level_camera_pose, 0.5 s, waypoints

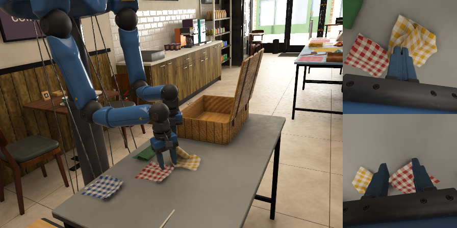R -55 542 913, 6 100 7, -89 9 -44, 44. L -29 533 1126, 0 100 -1, 100 0 -3, 2. Base. Camera 1451, -3 34 94, 100 7 0
R486636478506600507411509456044 L493633531500600499600500497002 B500500500

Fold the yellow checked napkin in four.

R493638482504600504423506437041 L487635535502600496595500531003
